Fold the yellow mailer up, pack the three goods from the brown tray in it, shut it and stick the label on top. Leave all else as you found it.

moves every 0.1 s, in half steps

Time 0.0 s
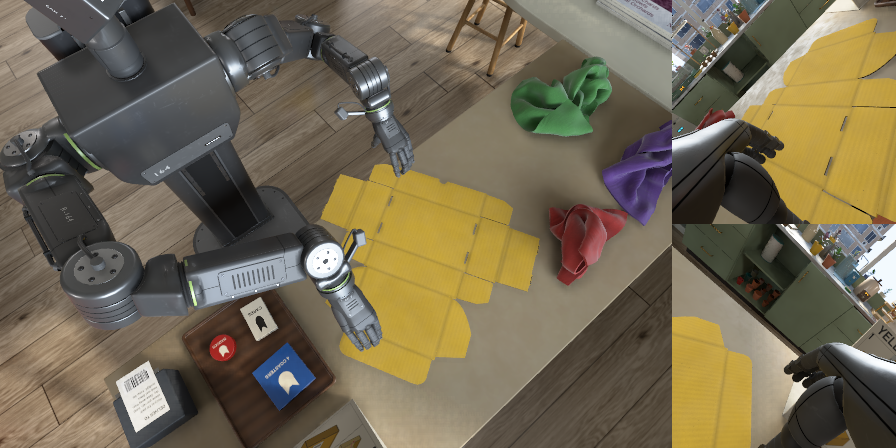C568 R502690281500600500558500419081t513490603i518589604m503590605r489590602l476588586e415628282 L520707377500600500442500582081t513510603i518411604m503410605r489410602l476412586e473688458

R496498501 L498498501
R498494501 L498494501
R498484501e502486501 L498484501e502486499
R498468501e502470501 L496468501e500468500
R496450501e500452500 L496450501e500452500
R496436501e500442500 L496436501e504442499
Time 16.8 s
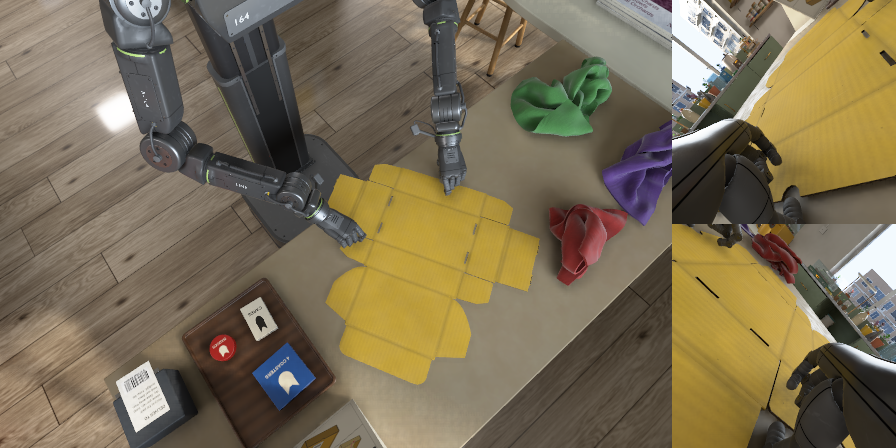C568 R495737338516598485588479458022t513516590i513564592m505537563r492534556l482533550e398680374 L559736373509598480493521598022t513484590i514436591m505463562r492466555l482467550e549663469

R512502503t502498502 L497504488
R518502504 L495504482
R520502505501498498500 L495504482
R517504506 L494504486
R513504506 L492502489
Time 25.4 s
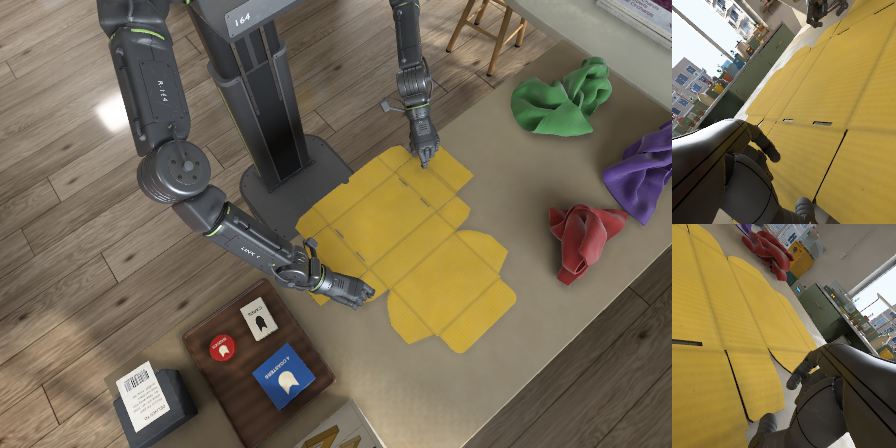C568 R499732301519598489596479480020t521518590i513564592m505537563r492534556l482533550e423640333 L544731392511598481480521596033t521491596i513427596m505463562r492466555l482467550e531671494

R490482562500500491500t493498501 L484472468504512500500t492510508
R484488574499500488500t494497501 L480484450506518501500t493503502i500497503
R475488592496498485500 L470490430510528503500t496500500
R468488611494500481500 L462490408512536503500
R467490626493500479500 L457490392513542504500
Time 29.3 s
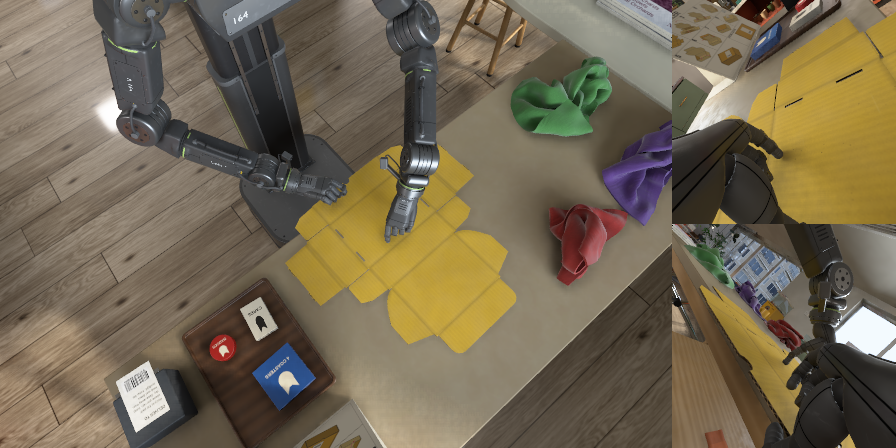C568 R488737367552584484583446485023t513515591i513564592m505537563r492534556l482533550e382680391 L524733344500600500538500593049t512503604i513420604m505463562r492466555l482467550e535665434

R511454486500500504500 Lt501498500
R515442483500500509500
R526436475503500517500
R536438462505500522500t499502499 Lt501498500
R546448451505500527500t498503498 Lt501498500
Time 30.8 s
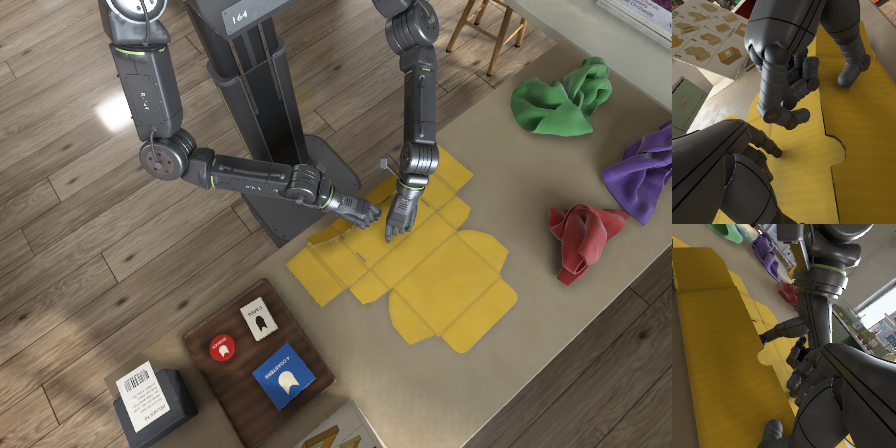C568 R505728346521597489596477482022t516516589i513564592m505537563r492534556l482533550e402676366 L524733344501600500537500593048t512501603i512418604m505463562r492466555l482467550e535665434

R506510492t494498501i500503500 L499522502500500500500
R494492499505500498500t492492504i499509503 Lt503499501i502503501
R474470507511504496500t490484510i499514509
R442448514512508495500t489479512i500513512
R417434520510514494500t493485509i500508508 Li501503500
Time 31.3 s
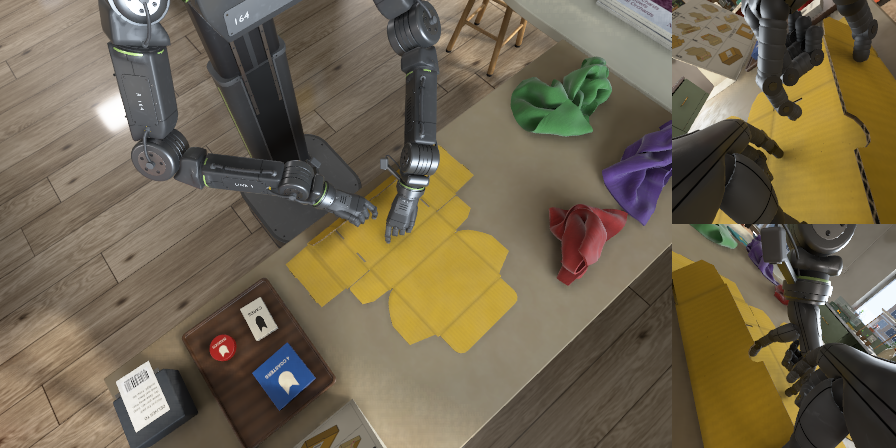C568 R502724347522597493595477480045t508500600i512578601m505537563r492534556l482533550e397676366 L524733344500600499537500593049t513503604i513419605m505463562r492466555l482467550e535665434

R396438522504516491500t497495504 L499522506
R383450521501520489500t500501502i500500501 Lt501497500
R372476520496522485500t505504501 Lt500497500
R367496517494524484500t507504500 Lt500496500
R363512516493524483500 Lt499496500
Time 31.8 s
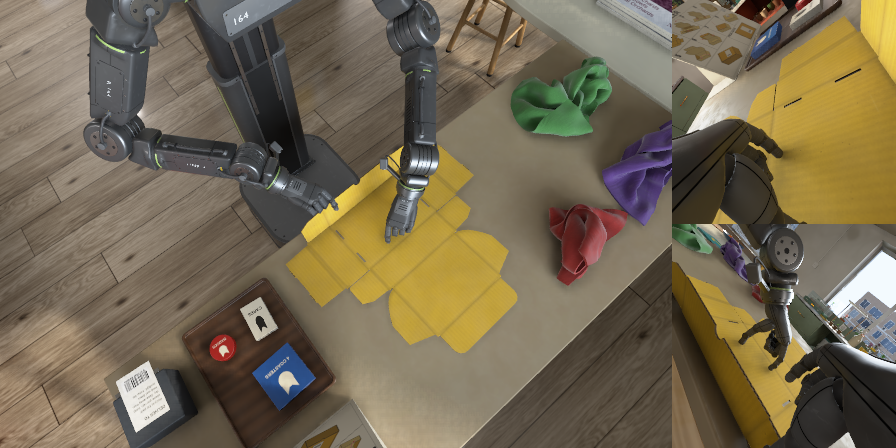C568 R476715352530595489588468465048t511498604i512581604m505537563r492534556l482533550e373671376 L524733344501600500537500593049t513503604i513419604m505463562r492466555l482467550e535665434

R367518513493522483500
R383520512494520486500 Lt498496500
R406516510494516490500t501500500
R440512504 Li501503501
R470508501496506498500
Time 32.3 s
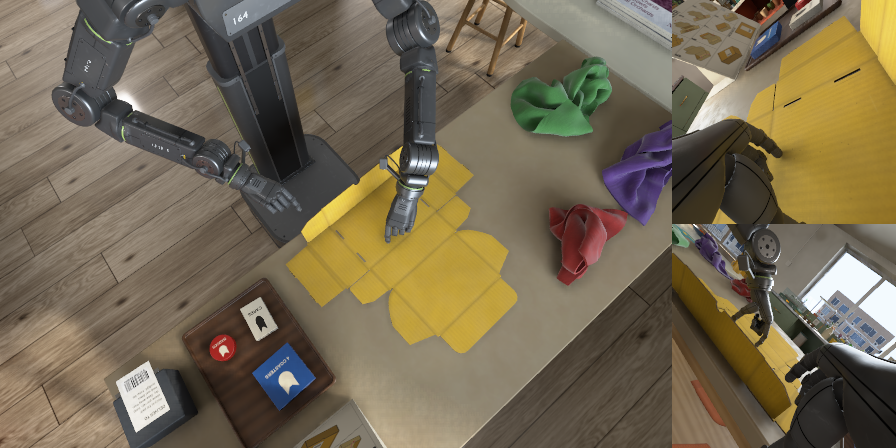C568 R456718353536592482581460457048t513498604i512581604m505537563r492534556l482533550e357664395 L524733344501600500537500593049t512502604i512419604m505463562r492466555l482467550e535665434

R489504499
hold
Lt499496500
Li501504501
Lt499495500
R504502497 Li501504502
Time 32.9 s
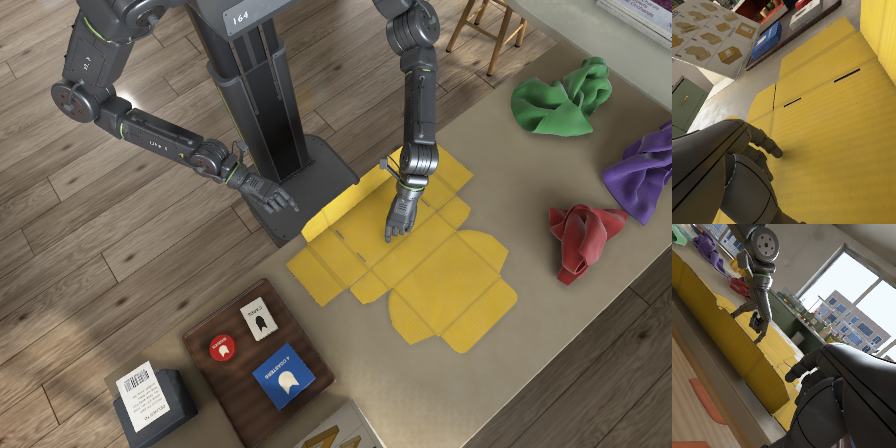C568 R455718353536591481580459457048t513498604i512581604m505537563r492534556l482533550e356663397 L524733344501600500537500593049t512502604i512419604m505463562r492466555l482467550e535665434

R504504495
R505504494 Lt499494500
hold
Lt500493501
Li502505500
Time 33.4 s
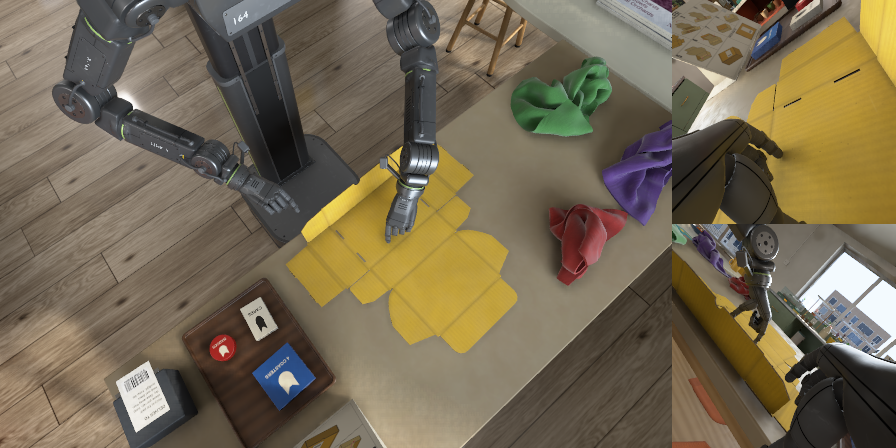C568 R456719353536591481581459457048t513498604i512581604m505537563r492534556l482533550e356664396 L524733344501600499537500593048t512502604i512419605m505463562r492466555l482467550e535665434

hold
Lt500492500
R504504497 Lt500491501
R502518492501500498500 Lt500490500
R503538486499502497500
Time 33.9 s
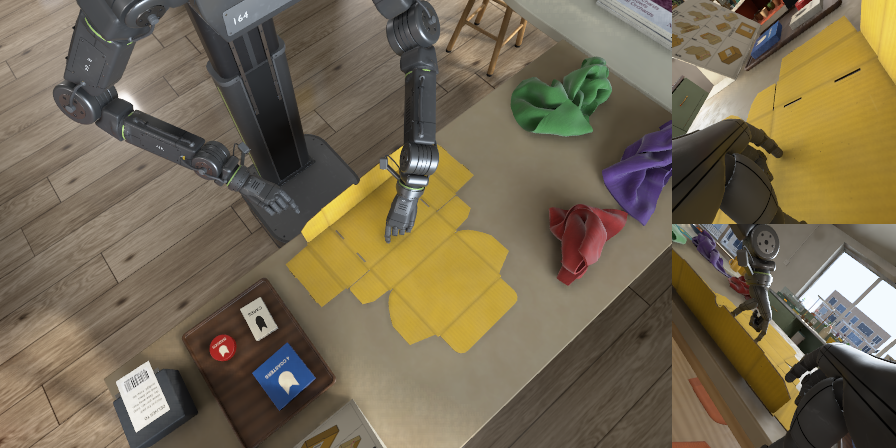C568 R456720352536591481580459457048t513498604i512581604m505537563r492534556l482533550e357664396 L524733344501600500537500593048t512502604i513419604m505463562r492466555l482467550e535665434

R504560478 Lt500490500i501505501
R511572472499502497500 Lt500490500i501506501
R521570466501504498500 Lt500490500
R532556458504506500500 Lt500490500
R539534452512510503500 Li501507501
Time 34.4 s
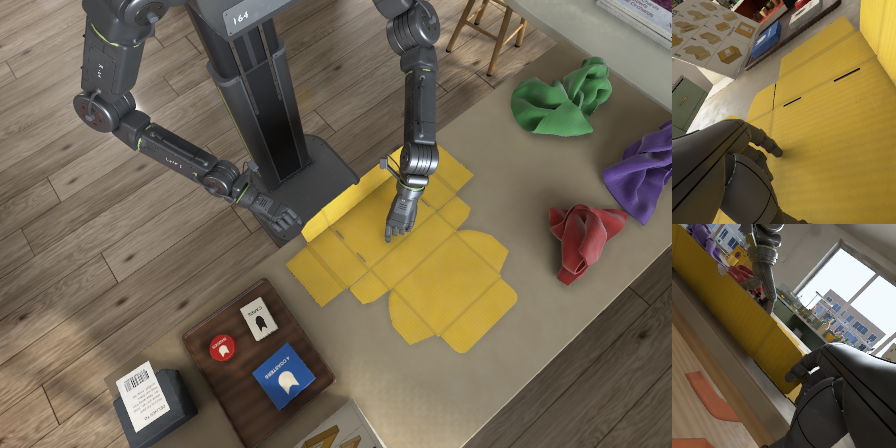C568 R459732346537591480578458454048t513498604i512581604m505537563r492534556l482533550e364670395 L524733344501600500537499593048t513501604i513418604m505463562r492466555l482467550e535665434

R543514448519512507500
R552498452526516510500 Li501508502
R560490458530520512500
R571484472531524515500
R577480489529526514500 Li501509501
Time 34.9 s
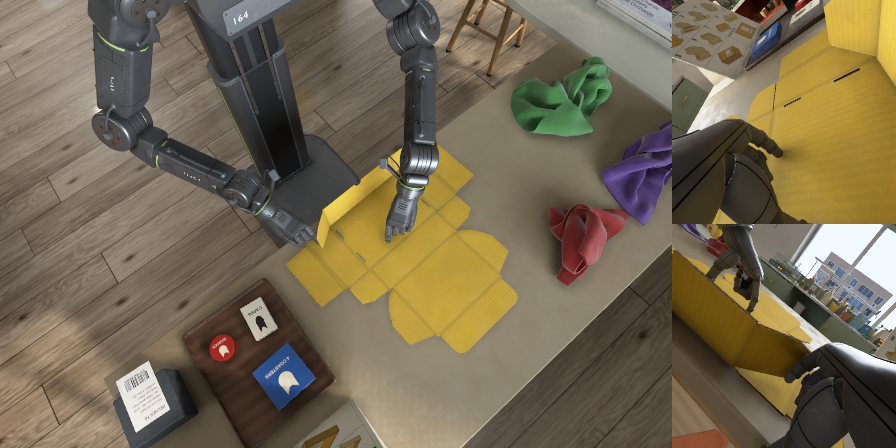C568 R470732339529595493574473438047t513498604i512580605m505537563r492534556l482533550e373674385 L524733344501600500537500593048t513501604i513418605m505463562r492466555l482467550e535665434

R579476507520528514500
R576470522510530516500e591548547
R569466532501530521500e593546561
R559466533498528523500t500501498i500499496e591536560 Li501509501
R547472532495516524500t500504494i500496494e576524540
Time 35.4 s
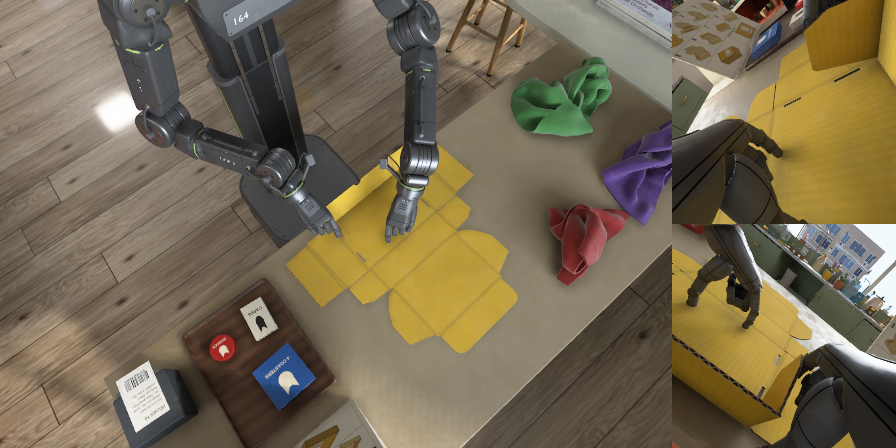C568 R483726344516599494563485423046t513499603i512578603m505537563r492534556l482533550e391683392 L524733344501600500537500593048t513501604i513418604m505463562r492466555l482467550e535665434

R536480526496504522500t500504494i501496494
R528492520497496516500t500505494i501496494 Li501510501
R519500516t500505494i500496494
R516508512t500506494i500496494
R513510511t499500500i500495496
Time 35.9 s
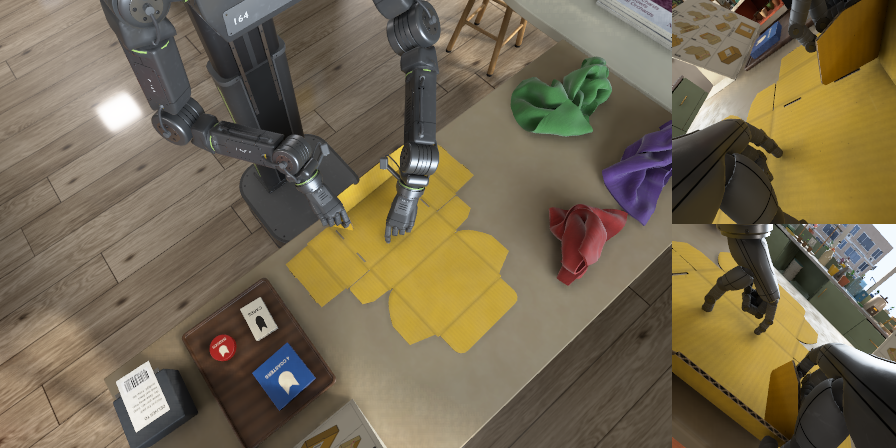C568 R488725348507599492564489424034t512507593i513571593m505537562r492534556l482533550e399685395 L524733344501600500537500593048t513501604i513418604m505463562r492466555l482467550e535665434

R514512511t500498502i500495498e509502500 Li501511502
R513512511i500495499e505500494
R511508510i501495500e502500487
R507504508i501495500e498498486
R507502508i500495500e500500491
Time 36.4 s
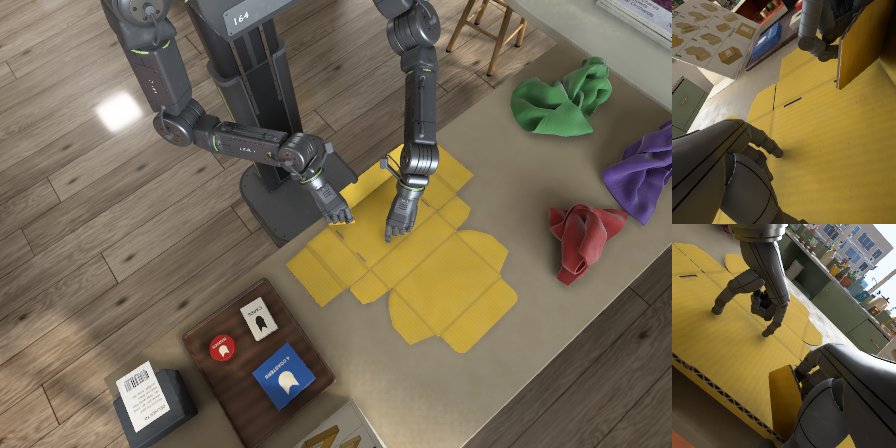C568 R490726350507599492564489424033t512504596i514563591m505537562r492534556l482533550e400685394 L524733344501600500537500593048t513501604i513419605m505463562r492466555l482467550e535665434

R507502508i500495500e502500496 Li501511501
R505500507i500495500
R505500507i500495500 Li501512501
R504500506i500495500
R505500504t500501500i500499500
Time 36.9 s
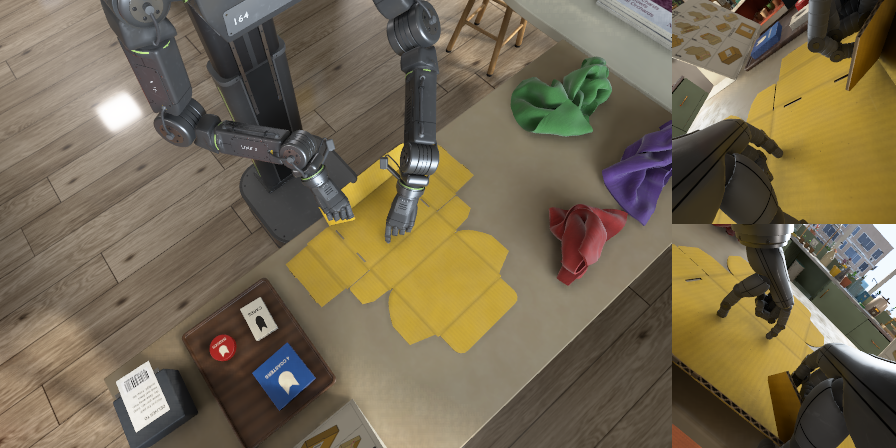C568 R490726352507599492564489424030t512504596i514556592m505537563r492534556l482533550e400685394 L524733344501600500537500593048t513501604i513419604m505463562r492466555l482467550e535665434

R503500504t501514499i502492496m500500498r500500498l500500499
R503500504t502522497i503486492m500500497l501500498
Rt501516498i502490495r500500497
Rt501509496i501494499m500500497l501500498 Li501513501
R503500499t501503496i500498502r500500498l500500498
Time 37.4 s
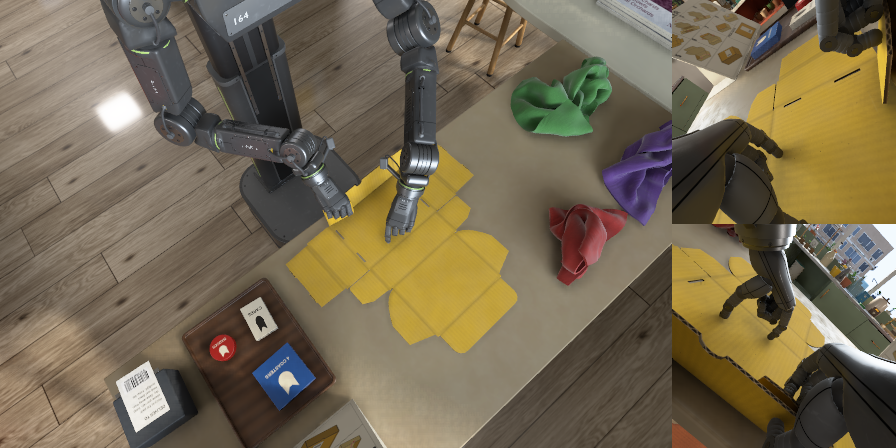C568 R491726352507599492564489424008t513521593i517545587m505537559r492534553l483533548e400685394 L524733344501600500537500593048t513501604i513419604m505463562r492466555l482467550e535665434

Rt502507493i501493500m500500497r500500498l500500498
Rt502510494i501491498r500500498l500500498
Rt502512494i501490496m500500497r500500498l500500498
R503500499t501506497i500493497r500500498
Rt501505498i501494497
